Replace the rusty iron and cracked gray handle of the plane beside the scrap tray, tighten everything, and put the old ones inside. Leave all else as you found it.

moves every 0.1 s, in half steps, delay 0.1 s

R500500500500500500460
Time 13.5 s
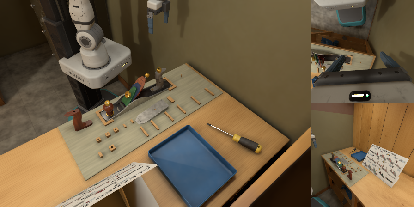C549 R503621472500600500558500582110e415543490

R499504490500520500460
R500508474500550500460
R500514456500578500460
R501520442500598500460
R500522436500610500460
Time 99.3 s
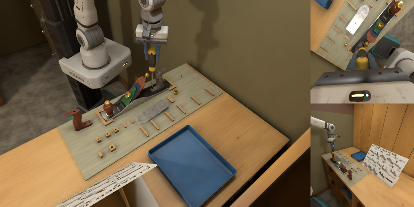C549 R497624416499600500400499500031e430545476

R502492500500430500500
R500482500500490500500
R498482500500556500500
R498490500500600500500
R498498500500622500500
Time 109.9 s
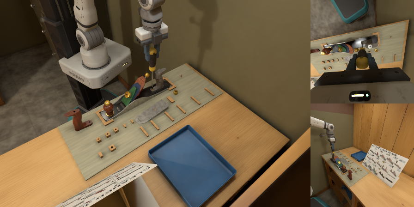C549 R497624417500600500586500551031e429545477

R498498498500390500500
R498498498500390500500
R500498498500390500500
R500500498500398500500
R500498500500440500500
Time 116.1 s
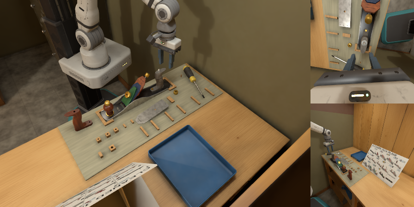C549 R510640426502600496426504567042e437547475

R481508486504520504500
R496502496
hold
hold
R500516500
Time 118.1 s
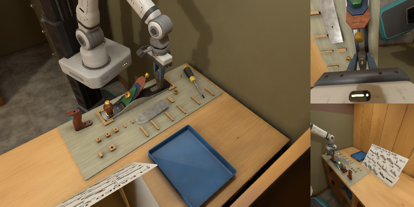C549 R504652422499600500440500580024e440548471

R500500500500500500493
hold
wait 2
R500494500
R500488500
R500488500
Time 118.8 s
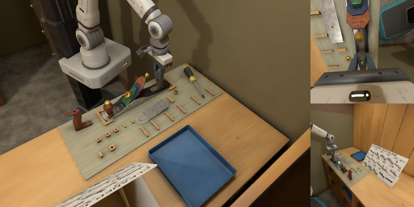C549 R504651422499600500440500580023e440548471

hold
hold
hold
R500474500
R500450500
R500430500
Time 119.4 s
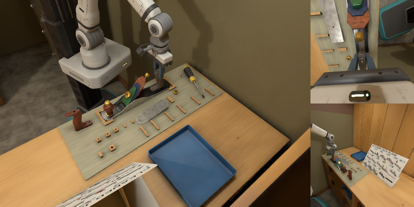C549 R504649422499600500440499580023e439548472

R500430500
R500426500
R500428500
R500426500
R504430498500496500500
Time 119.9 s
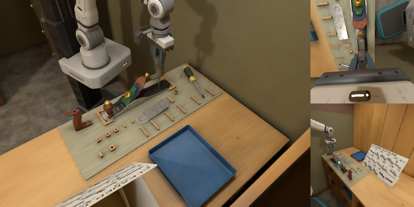C549 R504631422500600500440500580023e434546476

R519442488500474500500
R542462476500450500500
R569506461500434500500
R586546450500426500500
R591574445500426500500
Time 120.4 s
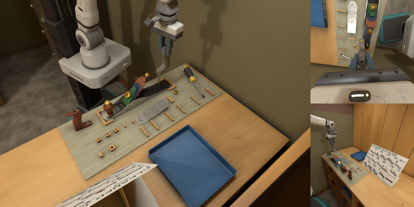C549 R512620418500600500419500559023e439548472

R587584448500428500500
R580592452500428498500
R570594457500428498500
R551586469500438498500
R530572481498450498500
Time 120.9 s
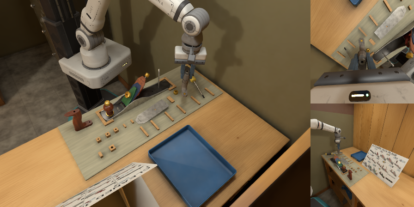C549 R533641405499600501400499498023e461560457

R513552493498472498500
R504538498
R500520500
R498508500500500500500
hold
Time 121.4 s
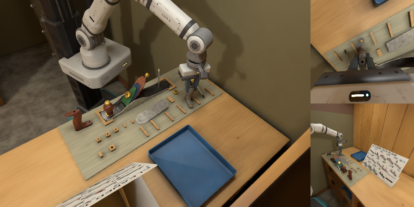C549 R537653402500600500403500475023e466565453

hold
R498502500500500500517
hold
hold
R500502500
hold
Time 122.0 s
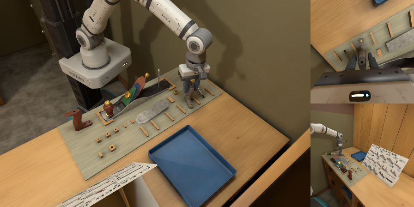C549 R537654402500600500403500475039e466565453

hold
R500486500
R500464500
R492444499500506500500
R480438496500518500500
R452446484500534500500
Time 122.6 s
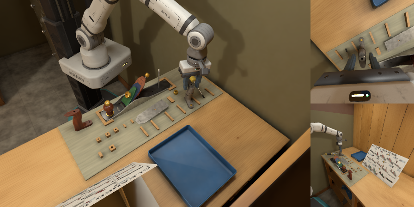C549 R537648402500600500403500476040e465564454

R415464472500546500500
R386480462500552500500
R376490459500548500500
R377494457500544502500
R375498457500540502500
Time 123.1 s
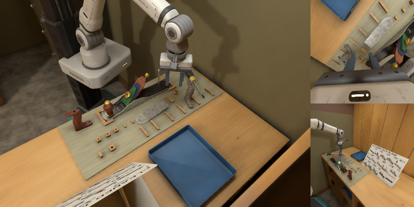C549 R515639395500600500401500513040e450556456

R375500457500538500500
R376500459500538500500
R376502459500536502500
R375504457500534502500
R373504458500534502500
